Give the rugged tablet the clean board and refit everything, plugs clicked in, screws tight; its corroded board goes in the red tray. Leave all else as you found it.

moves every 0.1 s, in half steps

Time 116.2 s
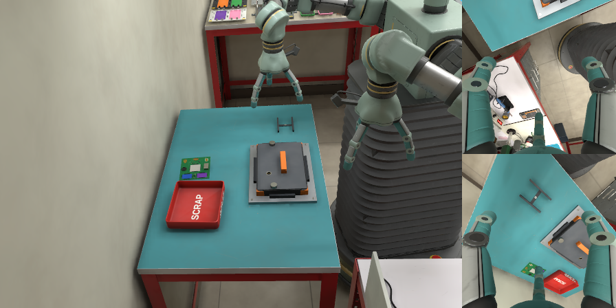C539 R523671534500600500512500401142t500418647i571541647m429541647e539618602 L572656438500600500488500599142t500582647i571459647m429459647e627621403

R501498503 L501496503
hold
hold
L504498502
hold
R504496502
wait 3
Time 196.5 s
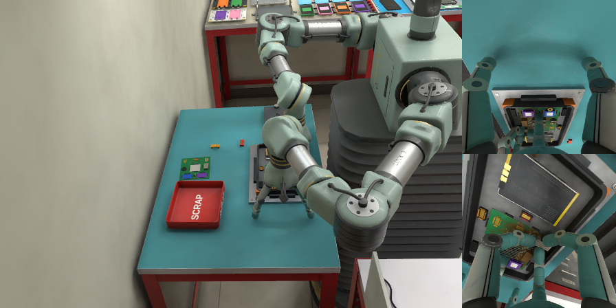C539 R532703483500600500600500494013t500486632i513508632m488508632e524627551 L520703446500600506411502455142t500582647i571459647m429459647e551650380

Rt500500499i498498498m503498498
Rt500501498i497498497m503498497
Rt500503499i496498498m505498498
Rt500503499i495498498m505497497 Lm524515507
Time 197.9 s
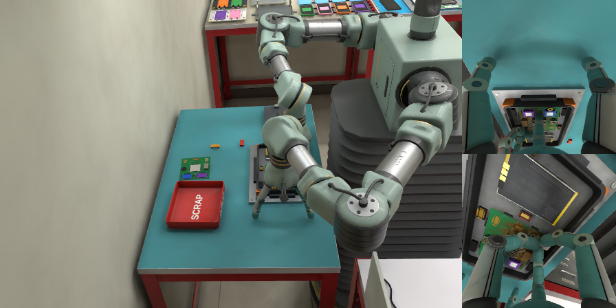C539 R532703483500600500600500495005t500492630i511505632m489505632e524627551 L520703446500600506411502455142t500582647i571459647m429459647e551650380

Ri497502501
Lm524514507
Rt500499501m503500500
Ri499499500
R499496502i499499499
R501494503t500499501
R501488503
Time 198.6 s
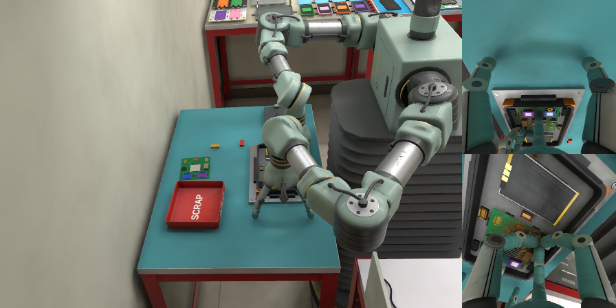C539 R532703483500600500600500494007t500489633i510507634m490506634e524627551 L520703446500600506411502455142t500582647i571459647m429459647e551650380

R501484503m503499498
R501478503i499498498
R498472504
R487462507i499499498m503499498 Lm524515507
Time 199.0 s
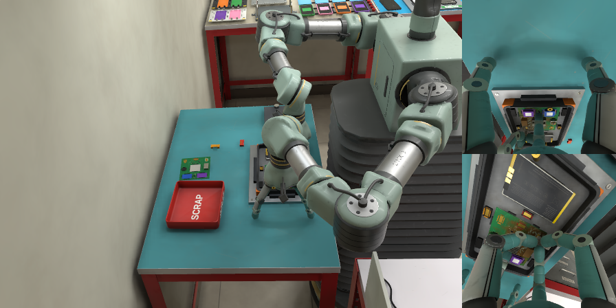C539 R532700483500600500600500494007t500489633i510506633m490506633e524625551 L520703446500600506411502455142t500582647i571459647m429459647e551650380

R468450515
R429458533i498499498
R390476552m502498498 L504514497
R364492565 L504502497
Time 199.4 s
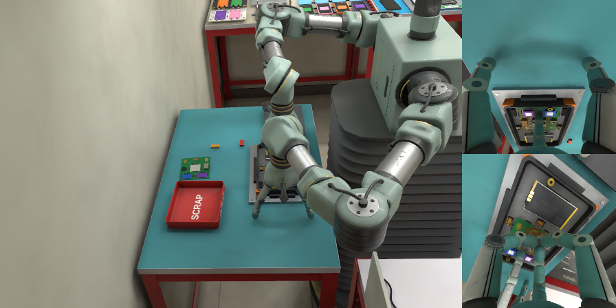C539 R521693488500600500600500494007t500489633i511506633m490506633e525621556 L521703446500600506411502455142t500582647i571459647m429459647e551650380

R353498569i497498498 L504486497
R353504569500500500500 L504464497
R361514566i497499497m502499497 L504446497m519511505
R395540552 L503442499m509505502
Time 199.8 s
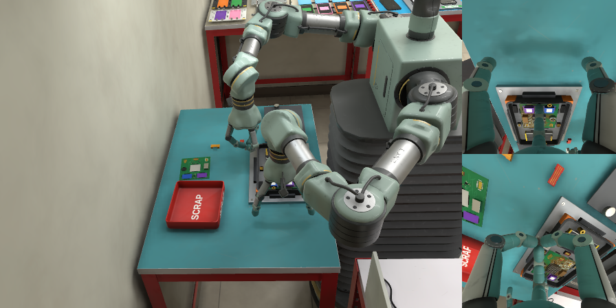C539 R496694499501600500600499494007t500489632i510505633m490505633e525622562 L521698446500600502411501455132t500582647i571459647m449471653e549647381

R434560536 L504448502m487492496
R470562519 L503466504m480488494
R489552508 Lm481489494
R498536504m503498498
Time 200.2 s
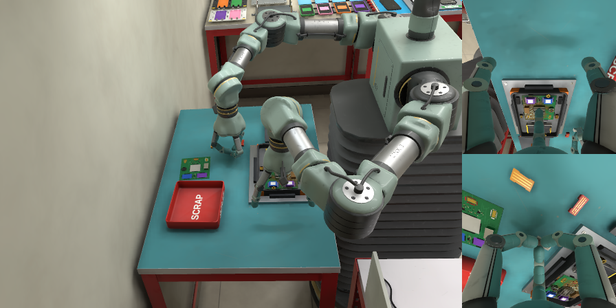C539 R487704503500600500600500494007t500489632i510506633m490506632e523629562 L521692446500600500411500455142t500582647i571459647m434462649e548643382

R502526501i496498498 Lm495497498
R504518502
R504512502
hold
